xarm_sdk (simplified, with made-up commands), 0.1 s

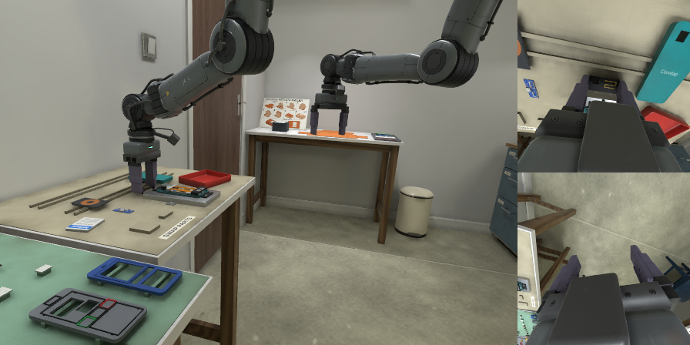R 462 -120 165, 0 0 -100, 0 -100 0, 94. L 374 463 19, 0 0 -100, 86 -51 0, 53. Base. Camera -488 376 268, 94 -26 -24, -25 -97 4
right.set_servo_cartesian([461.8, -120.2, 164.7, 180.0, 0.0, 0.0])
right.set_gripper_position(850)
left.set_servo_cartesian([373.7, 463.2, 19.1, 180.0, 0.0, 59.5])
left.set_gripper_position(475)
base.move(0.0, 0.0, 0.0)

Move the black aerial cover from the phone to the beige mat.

right.set_servo_cartesian([461.9, -120.3, 164.8, 180.0, 0.0, 0.0])
left.set_servo_cartesian([373.9, 463.3, 15.9, 180.0, 0.1, 59.5])
left.set_gripper_position(610)
base.move(0.0, 0.1, 0.0)
